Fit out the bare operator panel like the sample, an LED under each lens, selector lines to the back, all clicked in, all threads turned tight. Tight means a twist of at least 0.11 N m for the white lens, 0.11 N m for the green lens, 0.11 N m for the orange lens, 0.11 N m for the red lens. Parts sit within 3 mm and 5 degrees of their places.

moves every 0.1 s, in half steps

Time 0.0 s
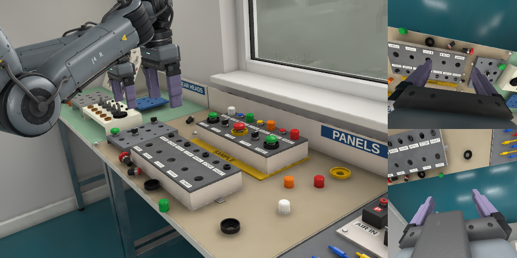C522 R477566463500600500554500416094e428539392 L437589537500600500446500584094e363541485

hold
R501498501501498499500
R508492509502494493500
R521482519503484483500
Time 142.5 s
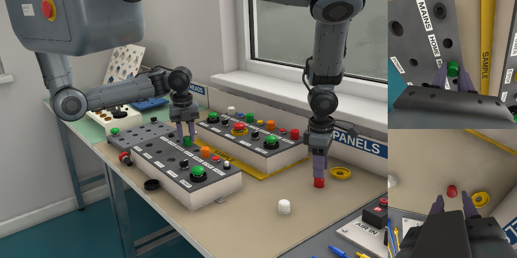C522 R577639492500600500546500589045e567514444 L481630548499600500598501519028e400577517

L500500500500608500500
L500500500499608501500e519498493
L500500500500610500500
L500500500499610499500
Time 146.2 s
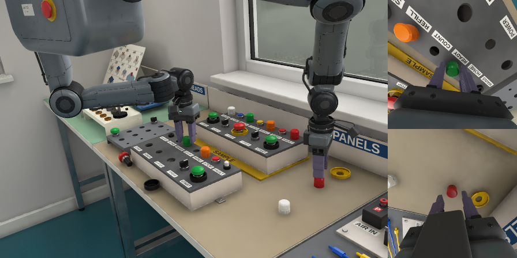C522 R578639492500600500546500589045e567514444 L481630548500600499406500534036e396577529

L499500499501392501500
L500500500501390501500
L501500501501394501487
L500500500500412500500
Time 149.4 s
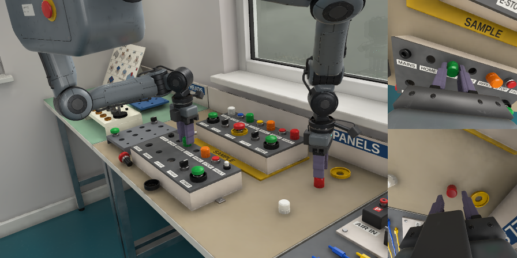C522 R578639492500600500546500589045e567514444 L481630548499600500563501423028e404577516

L500500500497606500510
L500500500499592499508
L500500500499574499500
L500500500500542500500
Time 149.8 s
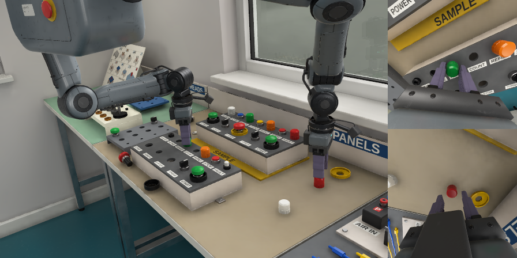C522 R578639492500600500546500589045e567514444 L481630548499600500488500401038e408576515

L500500500500514500500
hold
hold
hold
hold
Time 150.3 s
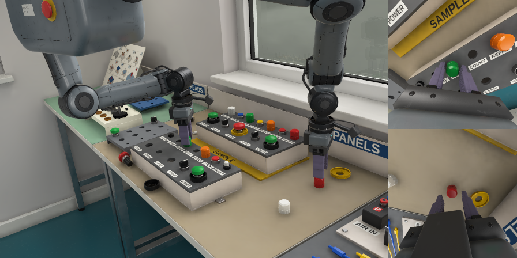C522 R578639492500600500546500589045e567514444 L481630548499600500482500402036e408576515

L500500500500454500500
L500500500500406500500
L499500499500390500500
L500500500500392500500
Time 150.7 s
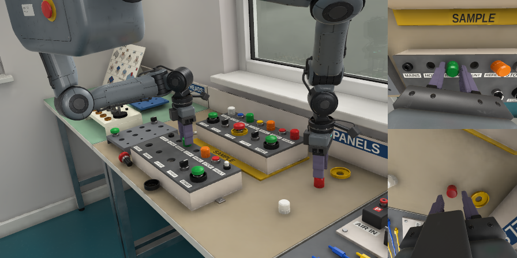C522 R577639492500600500546500589045e567514444 L481630548499600500546500411036e405577516

L500500500501392501500
L500500500501390501500
L500500500503390500500
L500500500503392500500
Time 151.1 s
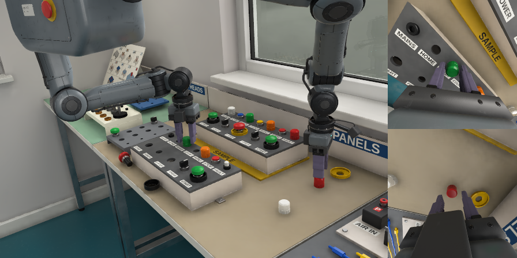C522 R578639492500600500546500589045e567514444 L481630548499600500594501465036e400577518

L500500500500392500500
L500500500500390500500
L500500500500390500500
L500500500501392501500
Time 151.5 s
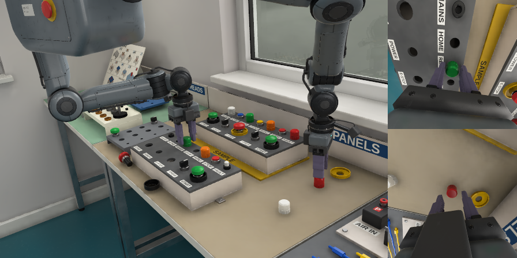C522 R577639492500600500546500589045e567514444 L481630548499600499584501555036e397578520

L500500500501392501500
L500500500503392500500
L500500500503390500500
L500500500500392500500
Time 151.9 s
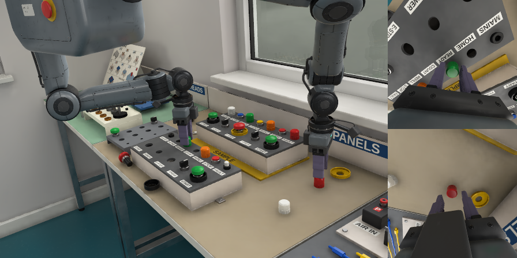C522 R577639492500600500546500589045e567514444 L481630548499600500516501599036e394578523

L501500501500392500500
L500500500501390501500
L500500500501390501500
L500500500500392500500
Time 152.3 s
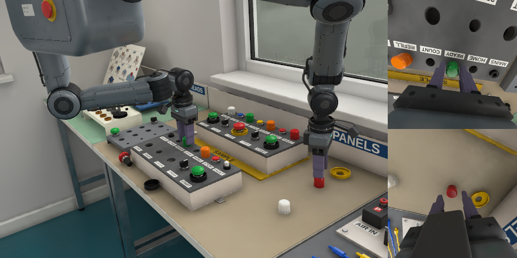C522 R577639492500600500546500589045e567514444 L481630548499600499438500578036e395578526

L500500500500392500500
L500500500501392501500
L500500500501392501500
L500500500501390501500
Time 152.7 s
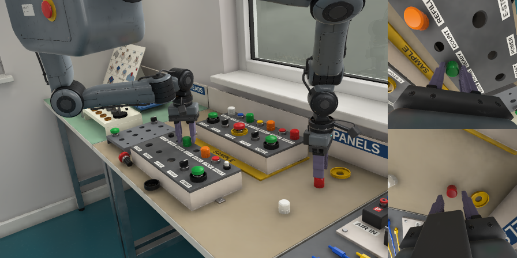C522 R578639492500600500546500589045e567514444 L481630548499600499401500517036e397577530

L500500500501390501500
L500500500500394500486
L500500500501408499500
L500500500501426501500e516496523
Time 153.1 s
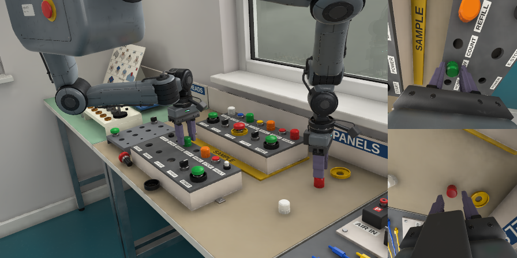C522 R577639492500600500546500589045e567514444 L481630548500600500422500437036e399577534

L500500500501458501500
L501500501500494500500
L500500500499544499500
L500500500500588500500
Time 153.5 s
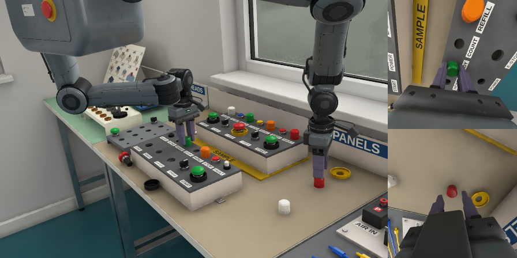C522 R577639492500600500546500589045e567514444 L481630548500600500421500438028e400577535

L500500500500608500500
L500500500499610499500
L500500500497610500500
L500500500497610500500
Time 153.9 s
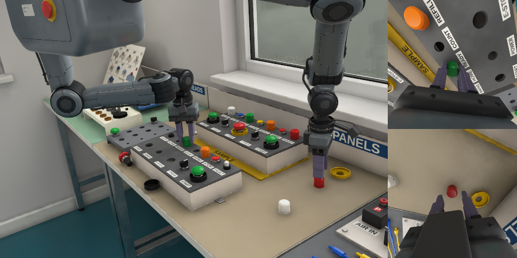C522 R577639492500600500546500589045e567514444 L481631548499600499404500527028e397577530

L500500500499608499500
L500500500500608500500
L500500500500610500500
L500500500499610499500
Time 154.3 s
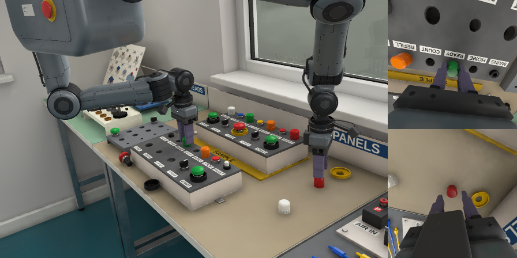C522 R577639492500600500546500589045e567514444 L481631548499600500446500584028e395578526

L500500500499608499500
L500500500497608500500
L500500500497608500500
L500500500497610500500
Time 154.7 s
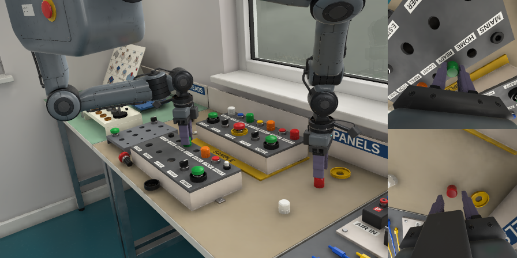C522 R578639492500600500546500589045e567514444 L481631548499600500536501593028e395578523

L500500500497610500500
L500500500497608500500
L500500500497608500500
L500500500497610500500
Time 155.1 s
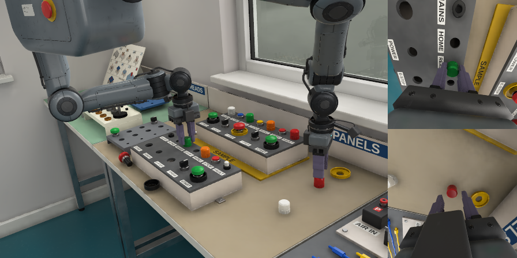C522 R577639492500600500546500589045e567514444 L481631548499600500593501536028e397578520

L500500500499610501500
L500500500500608500500e511498495
L500500500499608499500
L500500500499610501500
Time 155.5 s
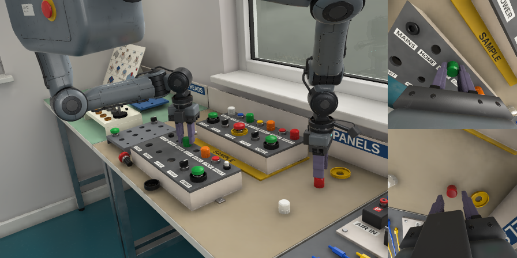C522 R577639492500600500546500589045e567514444 L481631548499600500590501456028e400577518

L500500500499610501500
L500500500499610499500
L500500500499610499500
L501500501500606500500
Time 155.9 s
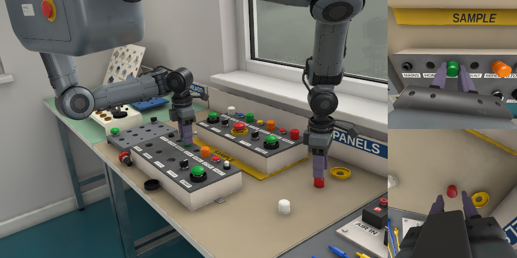C522 R577639492500600500546500589045e567514444 L481631548499600500529500404029e405577516

L501500501500596500500
L500500500499578501504
L500500500499544501500
L500500500500516500500
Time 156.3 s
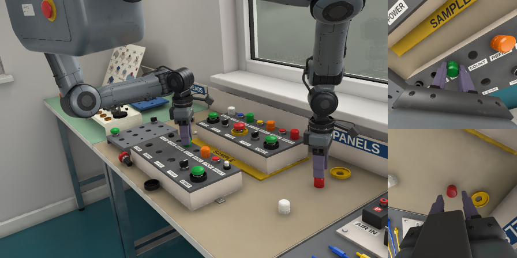C522 R578639492500600500546500589045e567514444 L481631548499600500484500401029e410576514

hold
hold
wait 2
L500500500500502500510
hold
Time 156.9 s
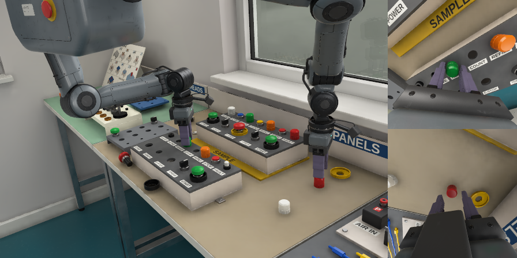C522 R578639492500600500546500589045e567514444 L481631548499600500483500401035e410576515

hold
hold
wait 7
Le487504504
Le479504507
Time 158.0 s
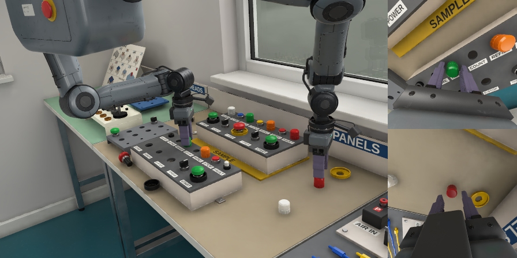C522 R578639492500600500546500589045e567514444 L481631548499600500482500402038e409576515

Le477504508
Le479504507
R500502500
R497506500 L500490500
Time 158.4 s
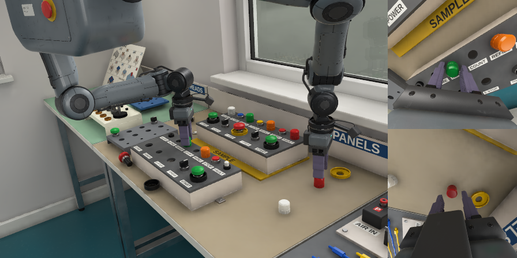C522 R577640492500600500546500589045e567514444 L481631548499600500482500402038e405577516

R494514500 L500478500
R496528501 L500470500
R499536501 L500478500
R499524501 L500492500
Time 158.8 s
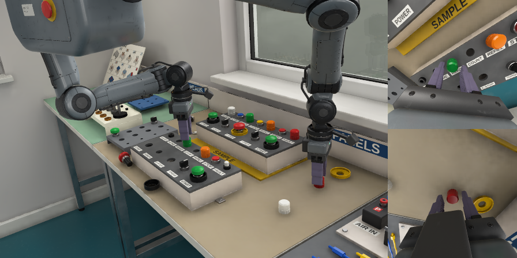C522 R577646492500600500546500589045e565517447 L481626548499600500482500402038e407576511

hold
hold
hold
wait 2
R501496499
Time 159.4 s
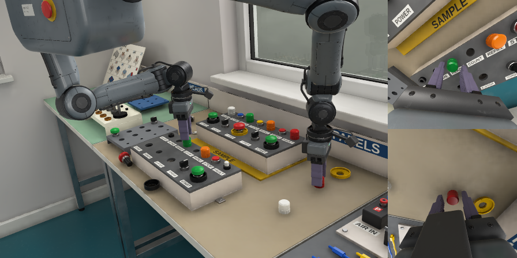C522 R577646492500600500546500589045e565518447 L481626548499600500482500402038e407576511

R501492499
R500488500
R499484501
R501484501
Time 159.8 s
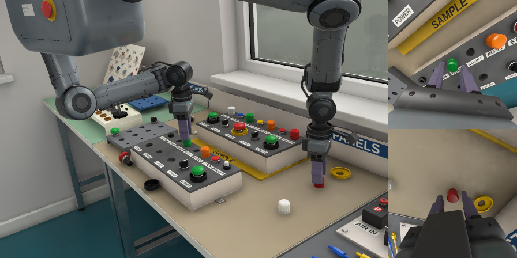C522 R577643492500600500546500589045e566516446 L481626548499600500482500402038e407576511

R500484500
R499482499
R500482500
hold
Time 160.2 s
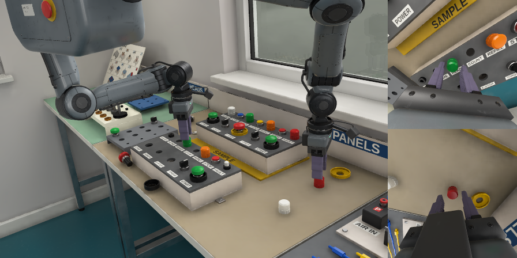C522 R577640492500600500546500589045e567514444 L481626548499600500482500402038e407576511

R500498500
hold
hold
R500510500
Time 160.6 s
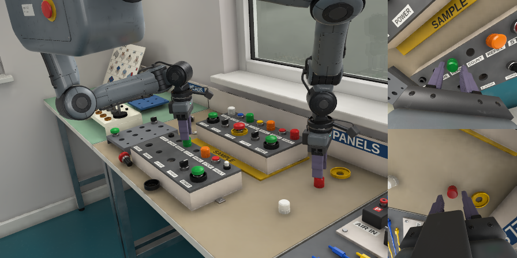C522 R577639492500600500546500589045e567514444 L481626548499600500482500402038e407576511

R500518500499500501500 L500498500
hold
hold
R501500499
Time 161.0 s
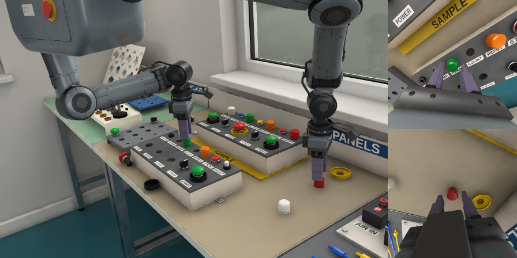C522 R577642492500600499546501589045e566516445 L481625548499600500482500402038e408576511

hold
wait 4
R500498500
R500496500
R500494500
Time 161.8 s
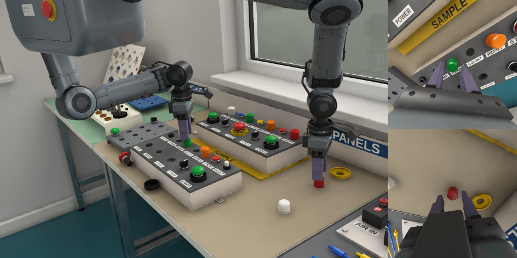C522 R577641492500600500546501589045e566515445 L481625548499600500482500402038e408576511

R500494500
R501494501
R501494501
R500494500
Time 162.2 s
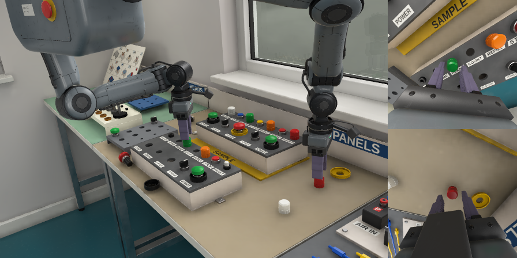C522 R577640492500600500546501589045e566515444 L481625548499600500482500402038e408576511

hold
hold
hold
R499510501
